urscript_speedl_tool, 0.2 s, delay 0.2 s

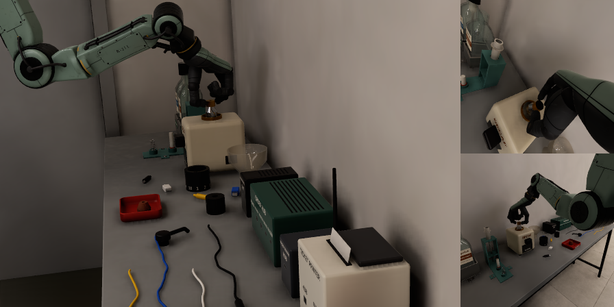R -71 362 1723, 0 100 0, 77 0 64, 16, tips 22 31 129, 23 82 130, 8 52 90, -13 48 79. Camera 528, -2 27 96, 100 6 0

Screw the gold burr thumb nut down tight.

speedl(in_tool([0.003, 0.004, -0.004, -0.03, 0.01, -1.58]), a=5)
rq_move(218)
set_thumb([0.000, 0.000, 0.000])
set_index([0.000, 0.000, 0.000])
set_middle([0.000, 0.000, 0.000])
set_ring([0.000, 0.000, 0.000])
